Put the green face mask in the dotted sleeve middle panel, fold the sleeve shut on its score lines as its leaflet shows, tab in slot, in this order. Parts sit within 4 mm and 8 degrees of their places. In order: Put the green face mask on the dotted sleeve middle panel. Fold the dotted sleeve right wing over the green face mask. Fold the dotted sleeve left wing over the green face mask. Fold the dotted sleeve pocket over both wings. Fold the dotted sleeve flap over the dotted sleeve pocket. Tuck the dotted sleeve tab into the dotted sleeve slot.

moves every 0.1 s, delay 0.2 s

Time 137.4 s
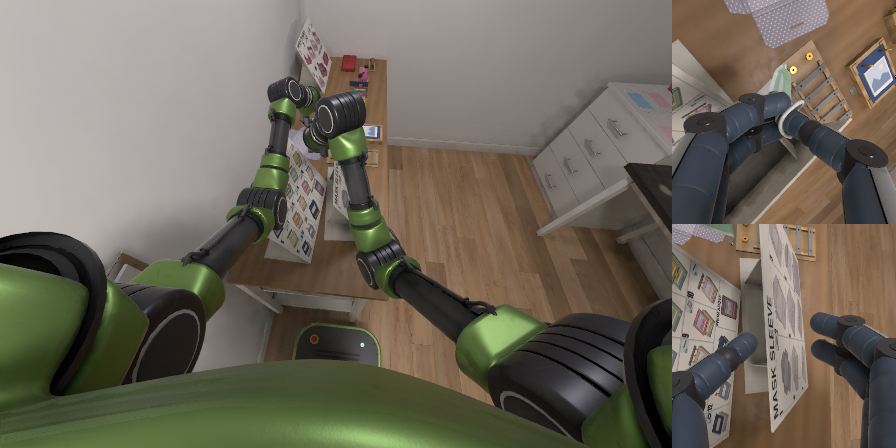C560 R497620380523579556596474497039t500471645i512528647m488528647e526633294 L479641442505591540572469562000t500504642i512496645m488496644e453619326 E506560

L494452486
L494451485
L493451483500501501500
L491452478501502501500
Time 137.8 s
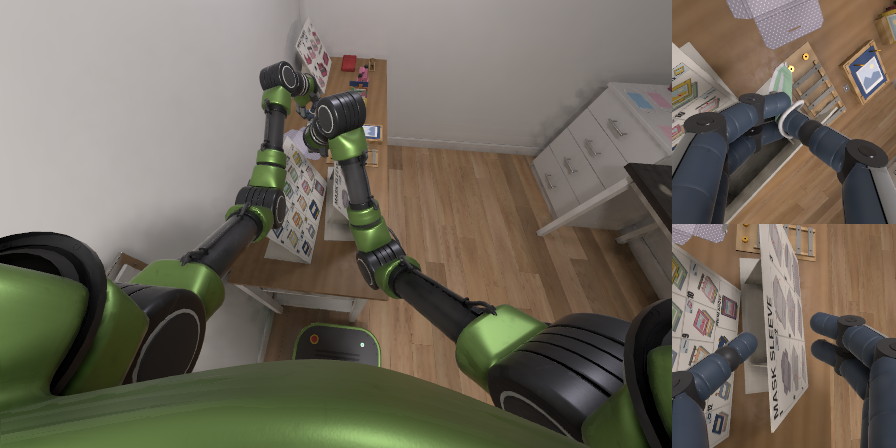C560 R497620380523579556596474497039t500471645i512528647m488528647e526633294 L477628439505591540572469562000t500504642i512496645m488496644e453618326 E506560

L488455473503503502500
L484461465505504502500
L480468458507506503500
L477476452508507504500
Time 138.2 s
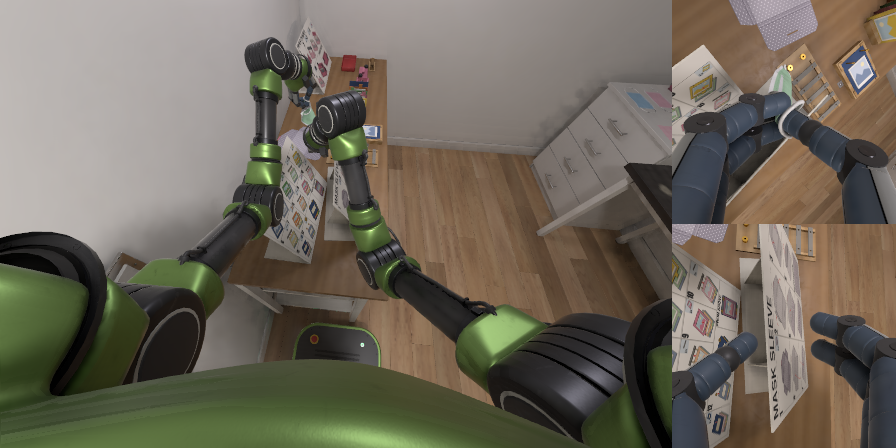C560 R497620380523579556596474497039t500471645i512528647m488528647e526633294 L474613432505590542574468559000t500504642i512496645m488495644e451617327 E506560

L476482449509508505500
L476487447510509505500
L475489446510509505500
L475490445510509505500
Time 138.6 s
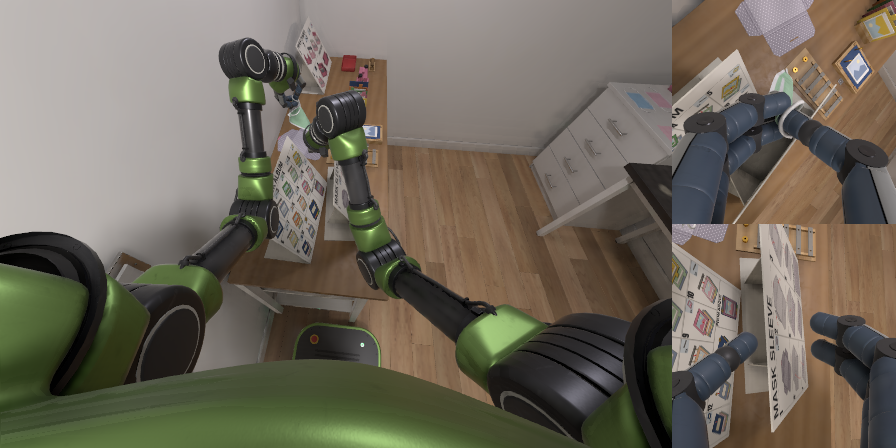C560 R497620380523579556596474497039t500471645i512528647m488528647e526633295 L466605418505586551580466550000t500504642i512496644m488495644e448625322 E506560

L476490448509509504500
L483493462507507503500
L491496478
hold
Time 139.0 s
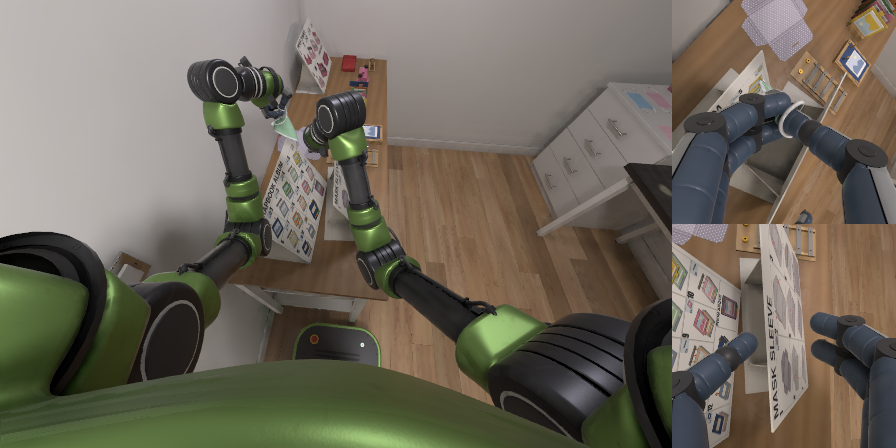C560 R497620381523579556596474497039t500471645i512528647m488528647e526633295 L458602401507580560586465538000t500504642i512496644m488495644e442634313 E506560

hold
hold
hold
hold
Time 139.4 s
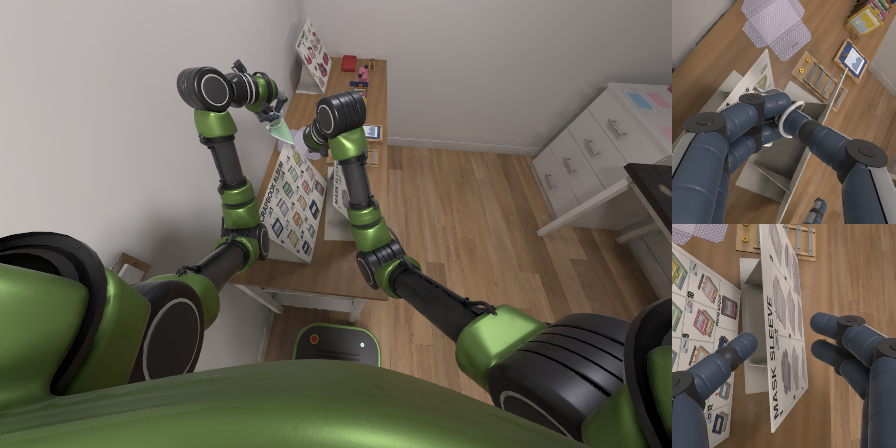C560 R497620381523579556596474497039t500471645i512528647m488528647e526633295 L456601398507579561587465535000t500504642i512496644m488495645e440636311 E506560

hold
R501499498
hold
hold
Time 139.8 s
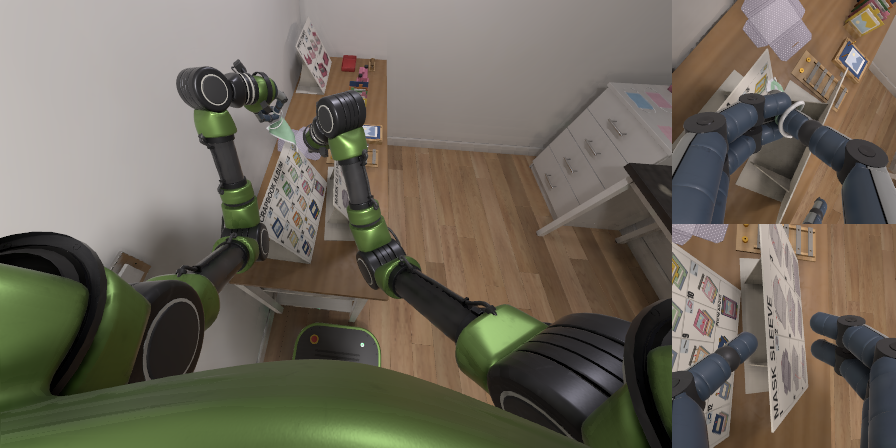C560 R497620381523579556596474497039t500471645i512528647m488528647e526633295 L456601398507579561587465535000t500504642i512496644m488495645e440636311 E506560

hold
hold
hold
hold
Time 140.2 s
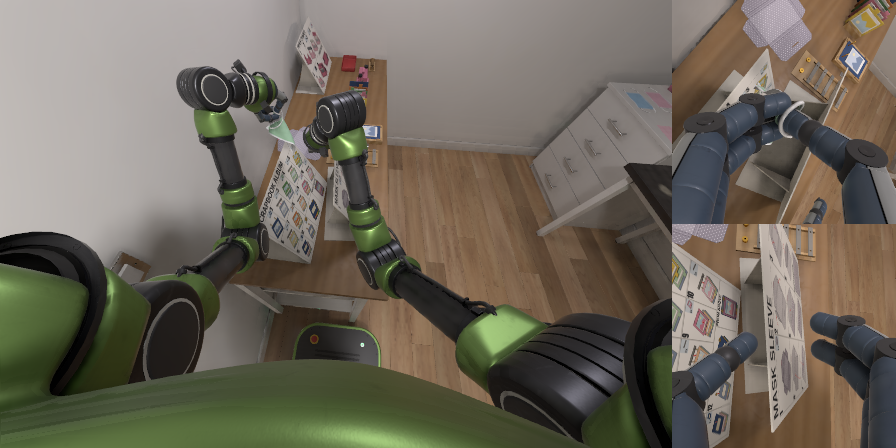C560 R497620381523579556596474497039t500471645i512528647m488528647e526633295 L456601398507579561587465535000t500504642i512496644m488495645e440636311 E506560

hold
hold
hold
hold
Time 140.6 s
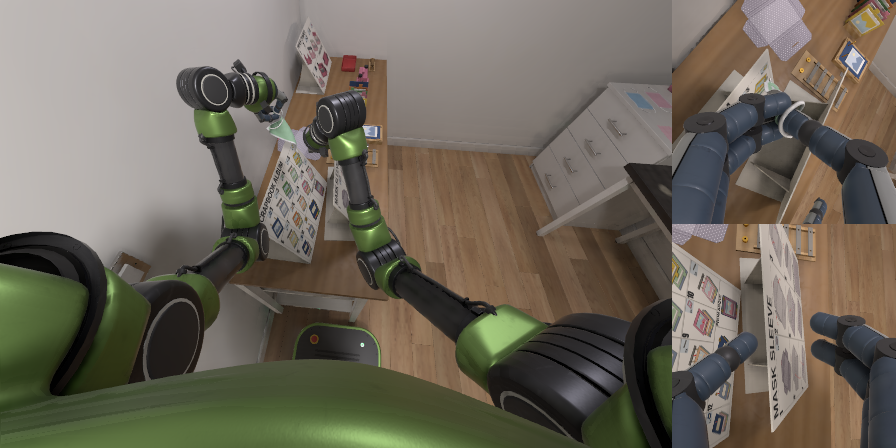C560 R497620381523579556596474497039t500471645i512528647m488528647e526633295 L456601398507579561587465535000t500504642i512496644m488495645e440636311 E506560

hold
hold
hold
hold
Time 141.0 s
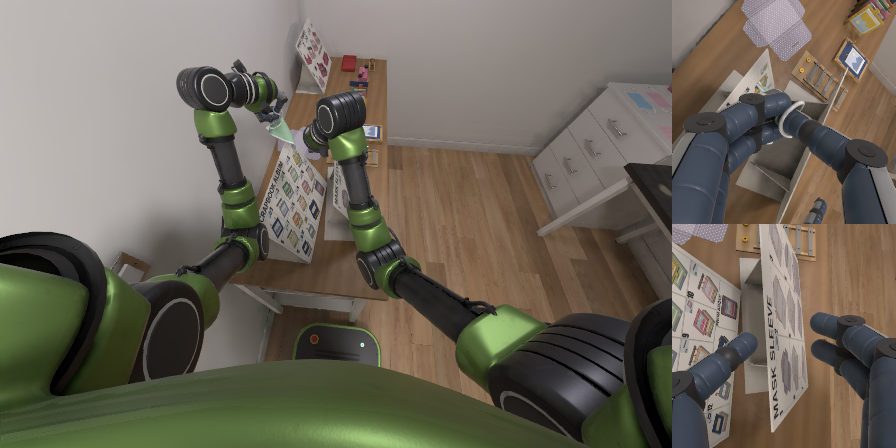C560 R497620381523579556596474497039t500471645i512528647m488528647e526633295 L456601398507579561587465535000t500504642i512496644m488495645e440636311 E506560

hold
hold
hold
hold
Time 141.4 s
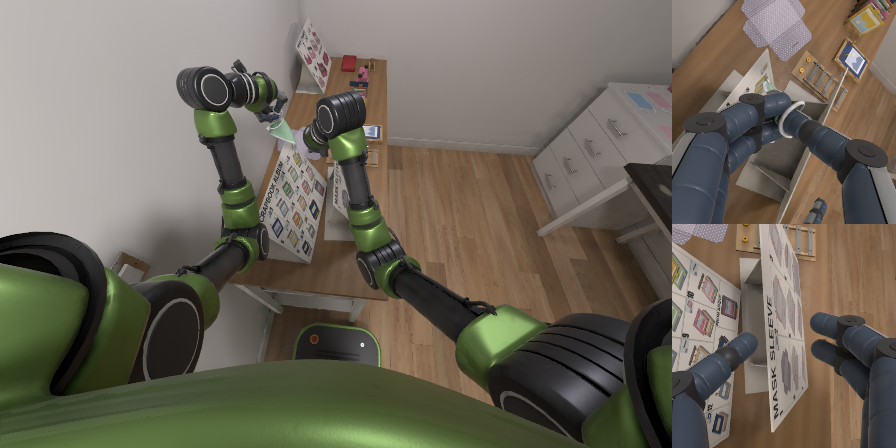C560 R497620381523579556596474497039t500471645i512528647m488528647e526633295 L456601398507579561587465535000t500504642i512496644m488495645e440636311 E506560

hold
hold
hold
hold
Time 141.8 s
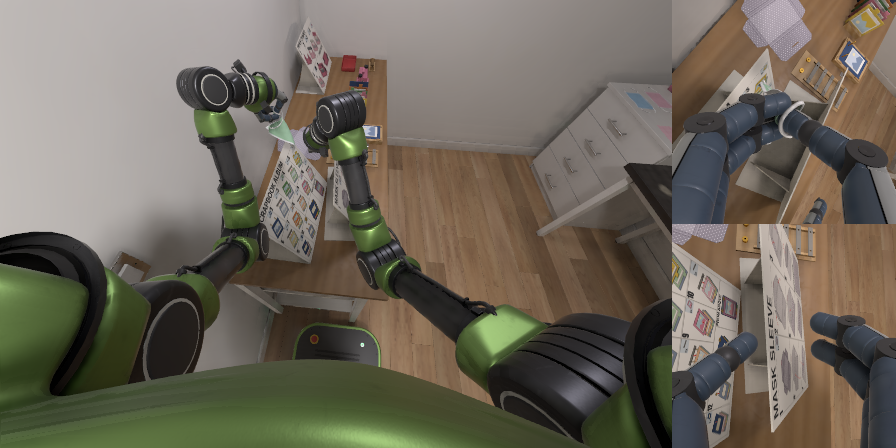C560 R497620381523579556596474497039t500471645i512528647m488528647e526633295 L456601398507579561587465535000t500504642i512496644m488495645e440636311 E506560

hold
hold
hold
hold
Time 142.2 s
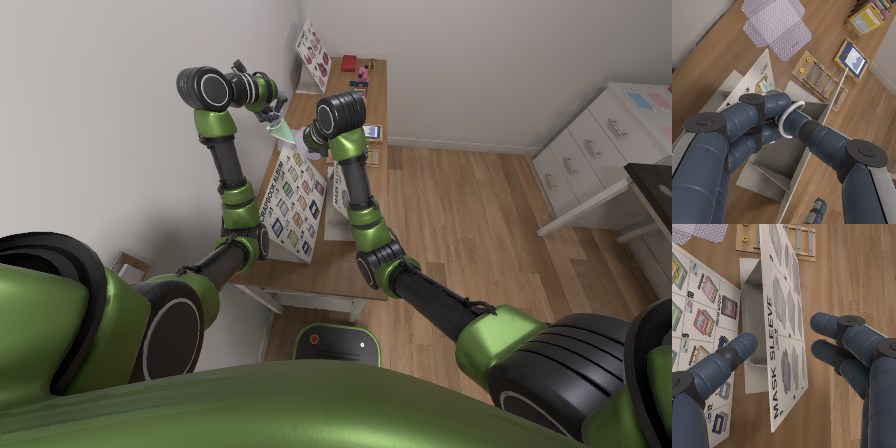C560 R497620381523579556596474497039t500471645i512528647m488528647e526633295 L456601398507579561587465535000t500504642i512496644m488495645e440636311 E506560

hold
L501483498
L501470498
L501470498
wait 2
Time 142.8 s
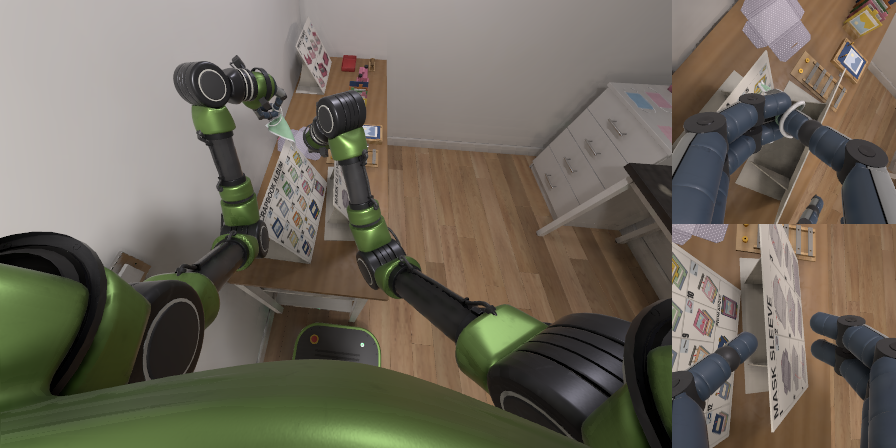C560 R497620381523579556596474497039t500471645i512528647m488528647e526633295 L456598398507579561587465535000t500504642i512496644m488495645e440634313 E506560

hold
L501498499
hold
hold
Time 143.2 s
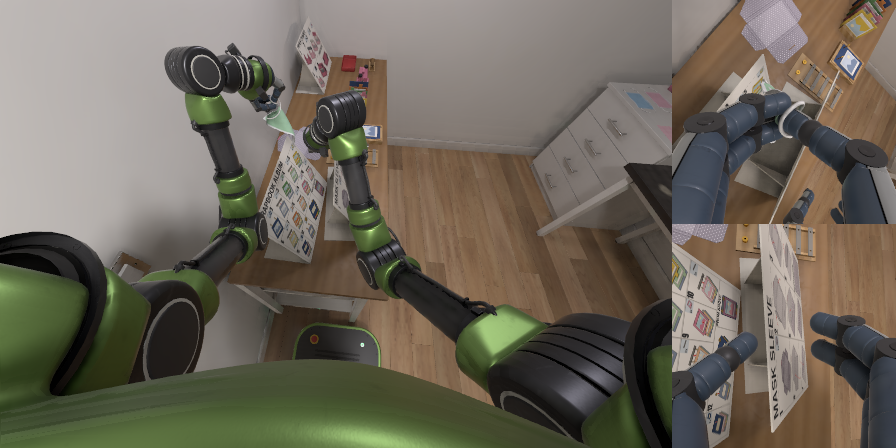C560 R497620381523579556596474497039t500471645i512528647m488528647e526633295 L456593398507579561587465535000t500504642i512496644m488495645e439631316 E506560

hold
hold
hold
hold
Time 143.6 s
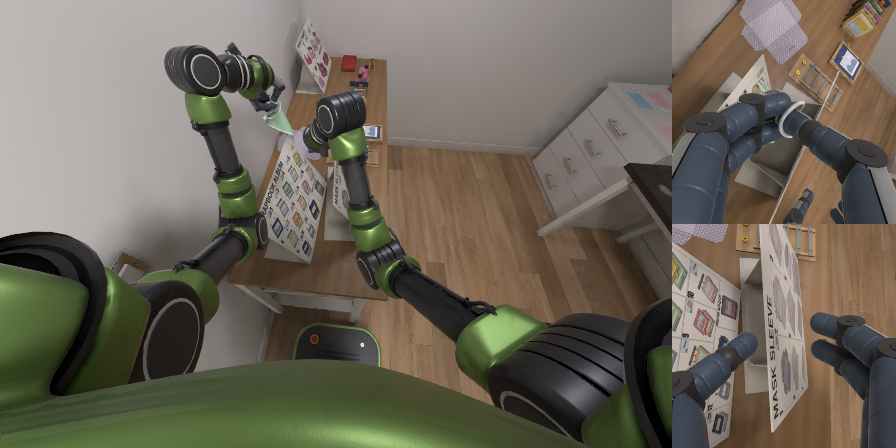C560 R497620381523579556596474497039t500471645i512528647m488528647e526633295 L456593398507579561587465535000t500504642i512496644m488495645e440631316 E506560

hold
hold
B499497501
B495487505
B490474510
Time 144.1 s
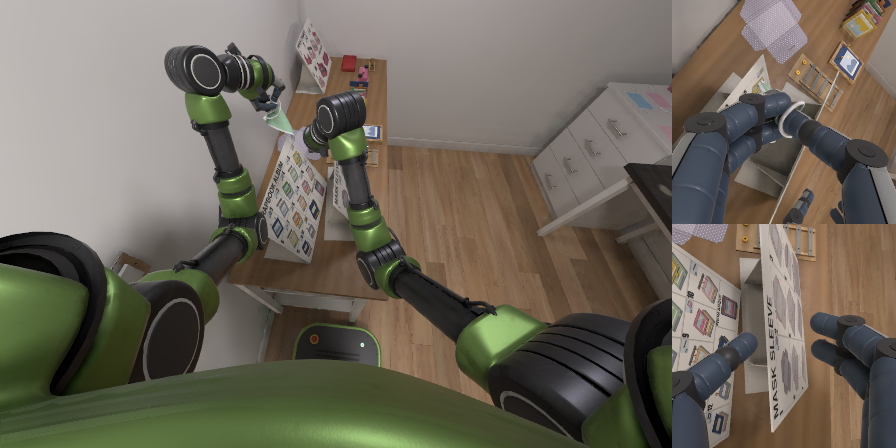C560 R497620381523579556596474497039t500471645i512528647m488528647e526633295 L456593398507579561587465535000t500504642i512496644m488495645e440631316 E506560

B486461515
B483452518
B480446520
B479444521
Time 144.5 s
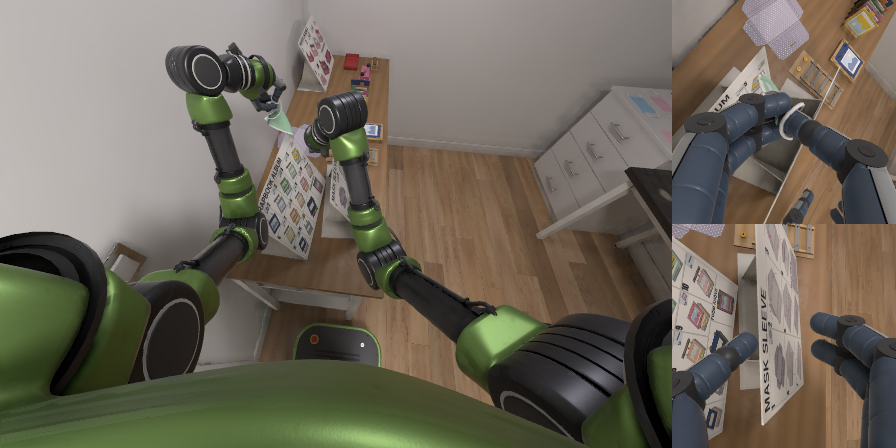C560 R500615379523579557596473499039t500471645i512528647m488528647e532629293 L458589396507579561586464536000t500504642i512496644m488495645e445626313 E506560

B481446521
B483452519
B486461515
B490473510
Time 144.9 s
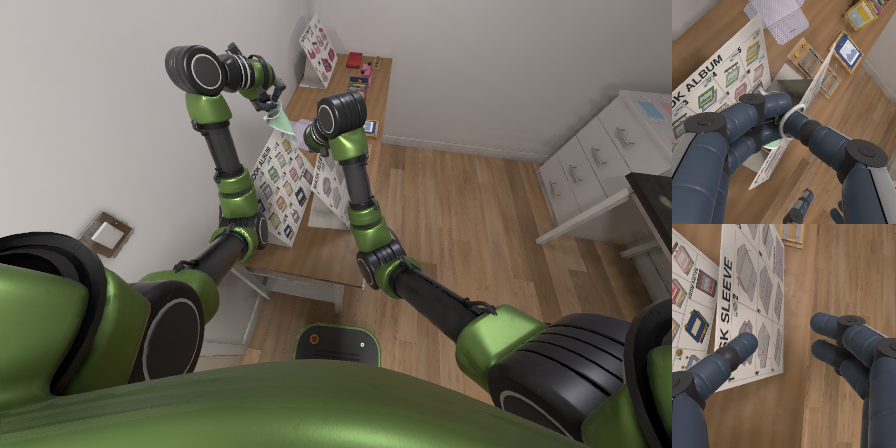C560 R499616379522579557597474499039t500471645i512528647m488528647e529630295 L458590396506579562586465537000t500504642i512496644m488495645e442628314 E506560

B495487505
R496500500500500500500 B499494504
B502492509
B504483517
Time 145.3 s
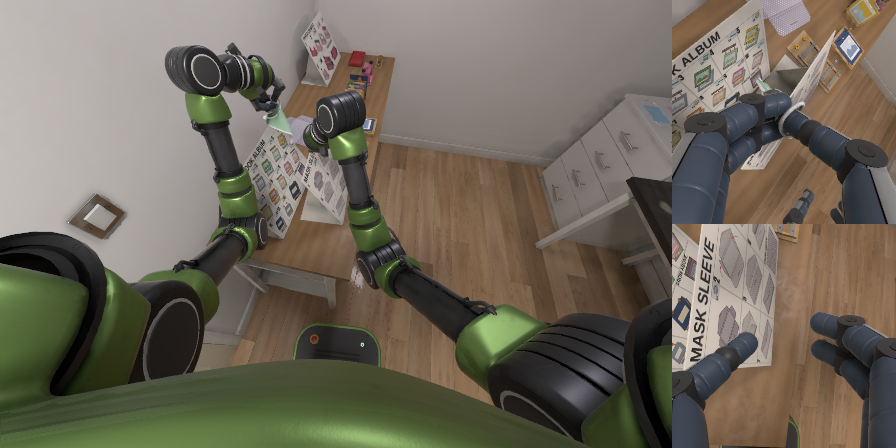C560 R501617381522579557597474498039t500471645i512528647m488528647e530631296 L460590399506579562587465536000t500504642i512497644m488495645e443629317 E506560

B506474525
B508466533
B510458540
B512452547
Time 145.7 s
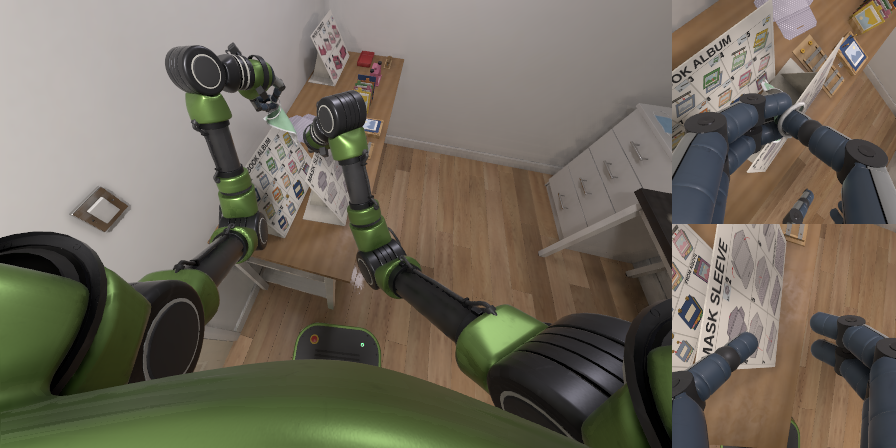C560 R503617381522579557596474500039t500471645i512528647m488528647e536631296 L461591397506579561585464538000t500504642i512497644m488495645e449628314 E506560

B514447553
B516442558
B517438562
B518435565
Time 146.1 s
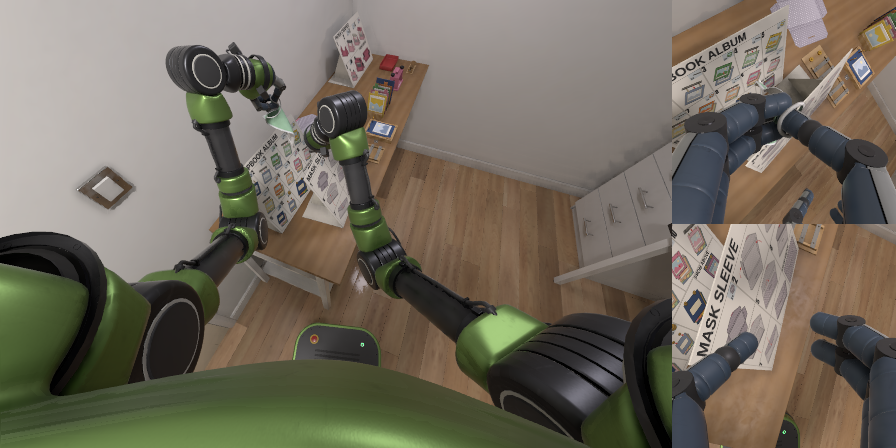C560 R496615386521579557597474500039t500471645i512528647m488528647e527629302 L454589403506579562586465537000t500504642i512497644m488495645e440627321 E506560

B518433567
B518432568
B519432567
B519433566
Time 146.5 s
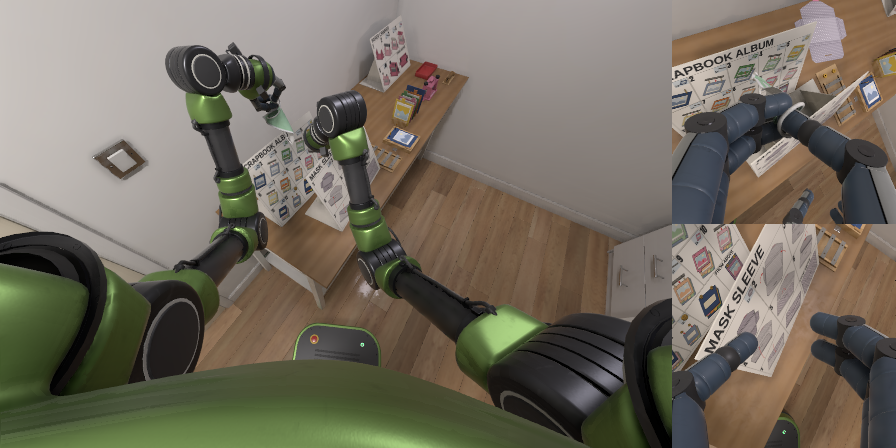C560 R499618381521579557597474501039t500471645i512528647m488528647e531632297 L457591397505579562585465538000t500504642i512497644m488495644e444629315 E506560

B518435565
B516438562
B515442557
B514448552
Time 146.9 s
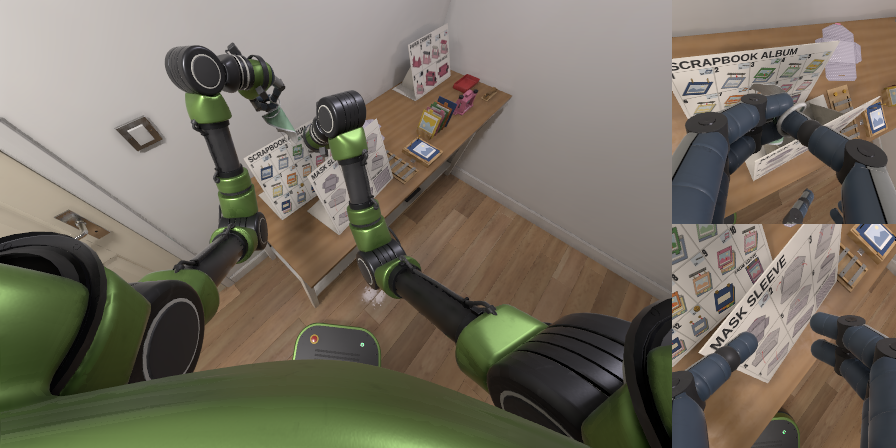C560 R499618382520579557597474501039t500471645i512528647m488528647e532632297 L457592398505579562585465539000t500504642i512498644m488495644e444629315 E506560

Lt500484491 B512454547
B510460540
B508467533
B506475525
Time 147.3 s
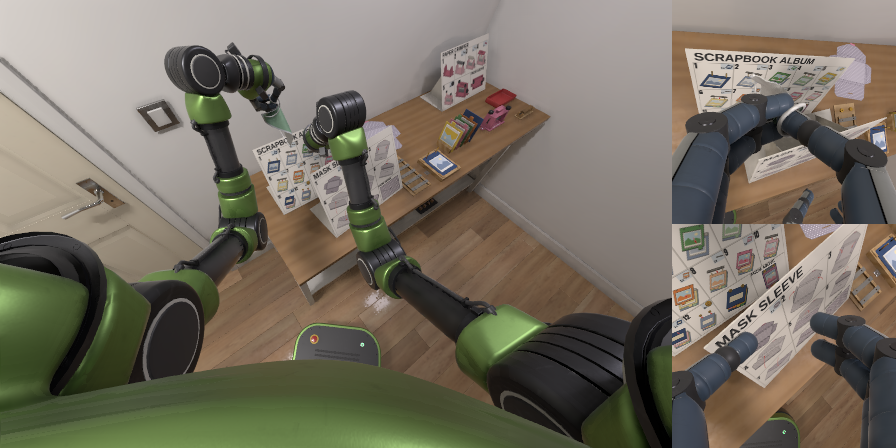C560 R499616382521579557597474500039t500471645i512528647m488528647e529630297 L457589399506579562586465537000t500503642i512498644m488495644e442627317 E506560

B504483517
B502491508
B501496503
B501496501
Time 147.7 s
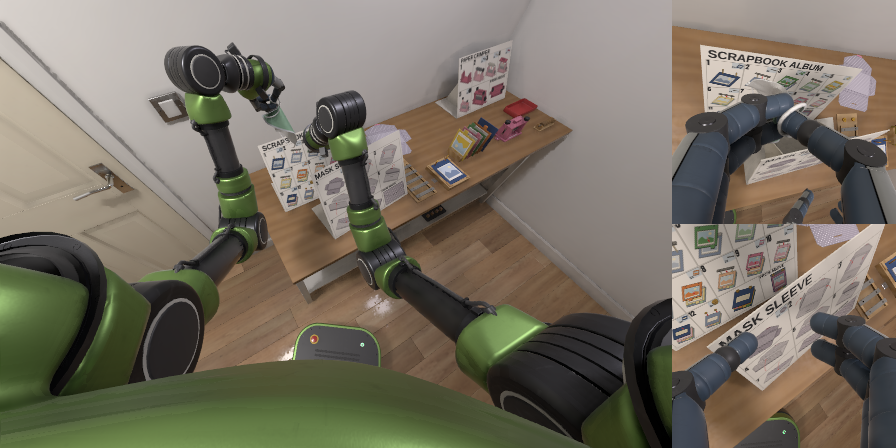C560 R498616383522579557597474499039t500471645i512528647m488528647e528630298 L457590400506579561586465537000t500503642i512498644m488495645e441628318 E506560

B503492503
B506487505
B508483506
B510478507
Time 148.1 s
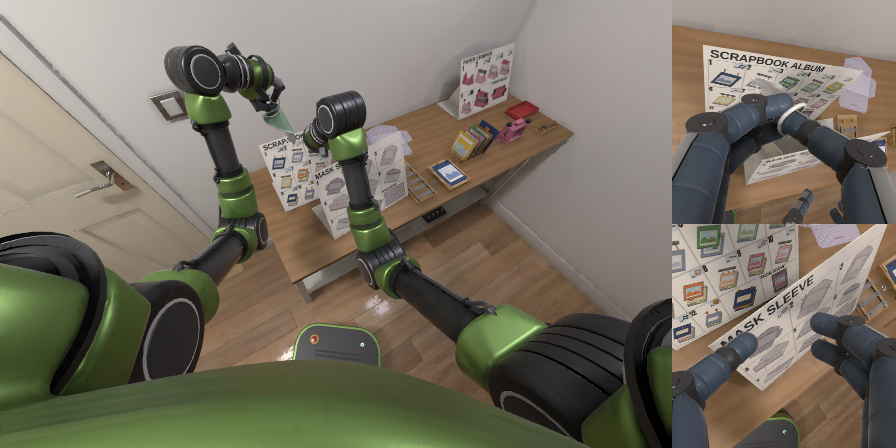C560 R498616383522579557596474499039t500471645i512528647m488528647e530630298 L457590400506579561586464537000t500503642i512498644m488495645e443628318 E506560

B512474509
B514471511
B516468513
B517464514
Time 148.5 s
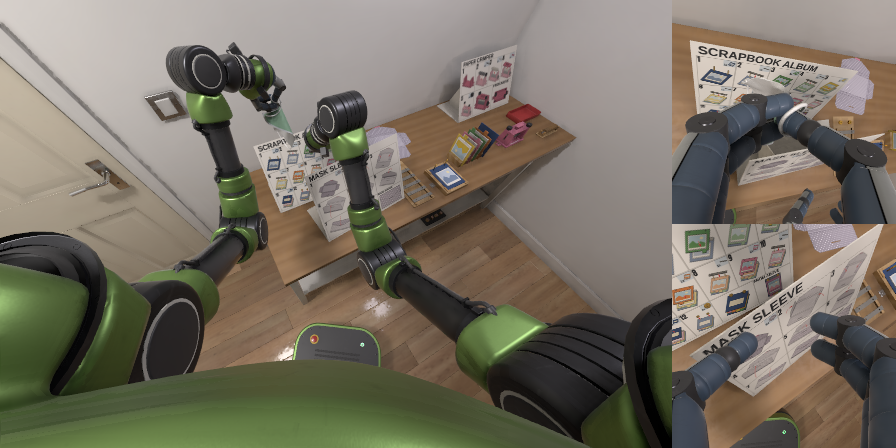C560 R498612381522579557597474499039t500471645i512528647m488528647e529626296 L457586398506579561586465537000t500503642i512498644m488495645e442623315 E506560

B519460515
B521456516
B522453518
B523450519
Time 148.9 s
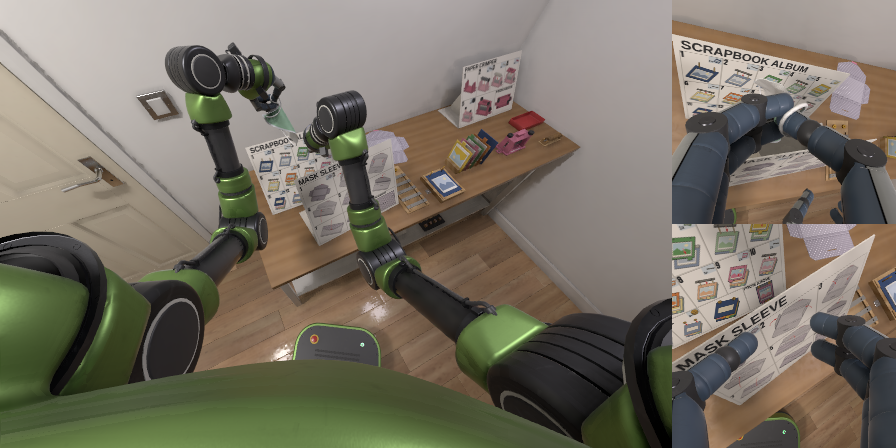C561 R502617381521579557597474500039t500471645i512528647m488528647e535631296 L461591397506579562586464537000t500503642i512498644m488495645e447628315 E506560

B525447520
B527445521
B528443522
B529440522
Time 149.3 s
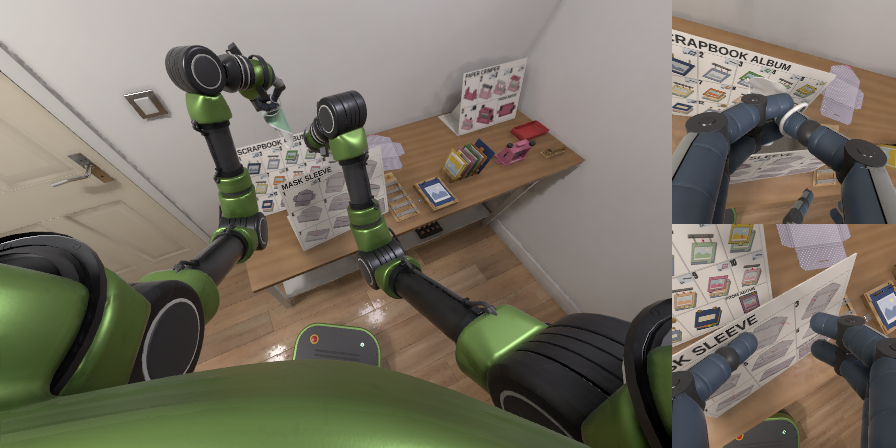C560 R501617385522579557597474499039t500471645i512528647m488528647e532631299 L460591401506579561586465537000t500503642i512498644m488495645e445628319 E506560

B530438523
B531437524
Lt500484491 B531435524
B532434524
